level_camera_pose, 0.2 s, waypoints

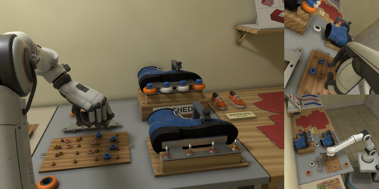R -196 434 758, 0 100 0, 98 0 -17, 10, tips 25 44 155, 25 89 156, 9 62 105, -14 57 94, -30 55 85. Base. Camera 516, -2 38 93, 100 5 0
R451609439500600500598500483010t500500500i500500500m500500500r500500500l500500500 B500500500

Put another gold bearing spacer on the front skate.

R440614443500600499597500475010i500499500
